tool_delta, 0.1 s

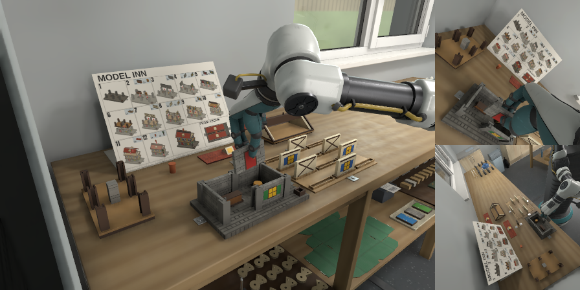R 60 247 541, 10 99 6, -55 0 83, 4, tips 14 37 124, 24 56 126, 6 56 126, -10 42 57, -22 41 51. Base. Camera 400, -1 40 92, 100 2 0

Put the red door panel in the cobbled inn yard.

R528492526500499500496t501510497i499495498m500496498r500499500l500500500 B500500500
